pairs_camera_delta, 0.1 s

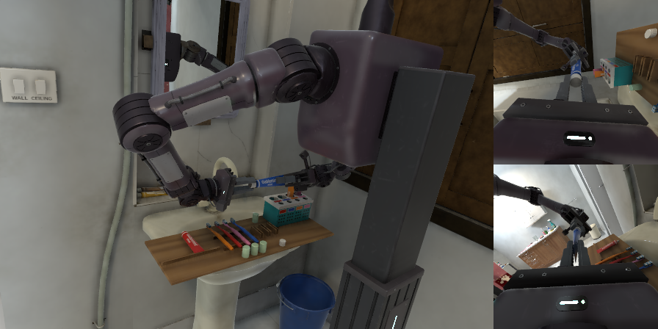R 104 54 1112, -83 5 -55, -54 16 83, 8. L 11 63 1056, 85 -8 52, -22 84 50, 21. Base. Camera 623, 11 -94 -31

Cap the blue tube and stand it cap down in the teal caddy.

R: position x=-1 y=+0 z=-2 rotation rx=-22.6 ry=+1.7 rz=-13.2 grip=-2 | L: position x=+2 y=-2 z=+0 rotation rx=+22.6 ry=-2.1 rz=+13.0 grip=-21 | base forward=+0 left=+0 turn_left=+0.0
